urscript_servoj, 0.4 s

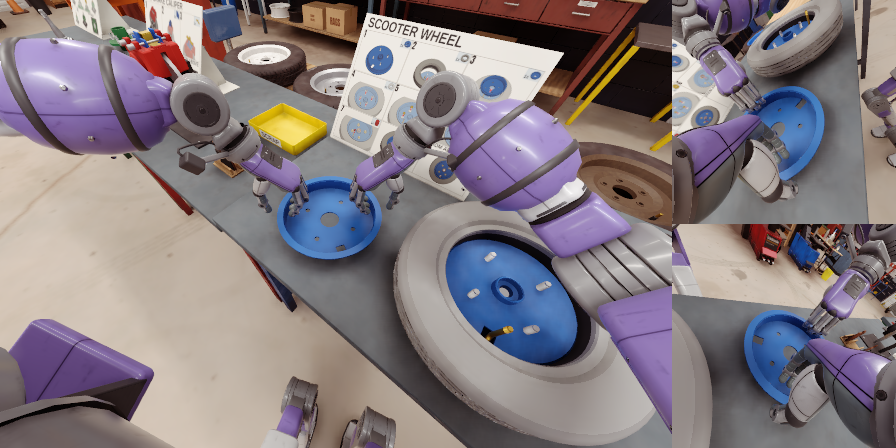R joints 97 13 -60 82 82 -90 -51, 499 40 45, 7 -16 -98, -36 92 -17, 34, tips 15 22 124, 21 71 125, 4 71 125, -13 71 121. L joints 136 73 -115 119 100 -53 -28, 424 233 46, -7 17 -98, -36 92 18, 34, tips 15 -22 124, 21 -71 125, 4 -71 125, -12 -72 121. Torso joints 342. Base. Head 19 55. Camera 178 23 411, 55 19 -81, 33 -94 0
servoj([1.6845, 0.2355, -1.0553, 1.4308, 1.4327, -1.5741, -0.8881]) # right
rq_move(166) # right
set_thumb([0.015, 0.022, 0.124]) # right
set_index([0.021, 0.071, 0.125]) # right
set_middle([0.004, 0.071, 0.125]) # right
set_ring([-0.013, 0.071, 0.121]) # right
servoj([2.3733, 1.2719, -2.0153, 2.0833, 1.7469, -0.9260, -0.4917]) # left
rq_move(164) # left
set_thumb([0.015, -0.022, 0.124]) # left
set_index([0.021, -0.071, 0.125]) # left
set_middle([0.004, -0.071, 0.125]) # left
set_ring([-0.012, -0.072, 0.121]) # left
set_torso([0.342])
set_base([0.000, 0.000, 0.0000])
set_head([0.3334, 0.9515])

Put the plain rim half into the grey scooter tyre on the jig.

servoj([1.6677, 0.2409, -1.0877, 1.4136, 1.4278, -1.5329, -0.9108]) # right
rq_move(164) # right
set_ring([-0.013, 0.072, 0.121]) # right
servoj([2.3256, 1.2628, -2.0334, 2.0727, 1.7115, -0.8723, -0.4941]) # left
rq_move(165) # left
set_index([0.021, -0.071, 0.126]) # left
set_middle([0.004, -0.072, 0.125]) # left
set_base([0.000, 0.000, 0.0001])
